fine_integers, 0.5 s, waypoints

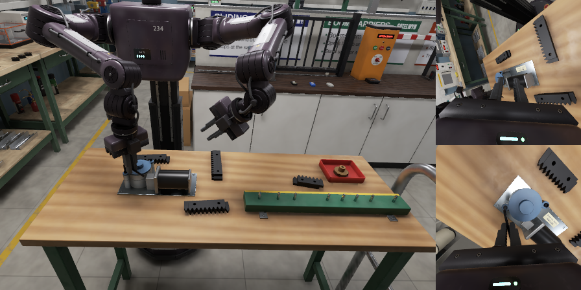R 535 -1 103, 0 -1 -100, -72 69 -1, 6. L 479 229 203, -35 -61 -71, 36 61 -70, 22. Base. Camera 1147 228 587, -84 4 -54, 2 100 5
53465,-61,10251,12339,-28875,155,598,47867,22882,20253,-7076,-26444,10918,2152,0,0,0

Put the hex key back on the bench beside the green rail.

53269,143,10451,15231,-27585,259,0,48067,22878,20253,-7072,-26451,10908,2152,-64,29,-1
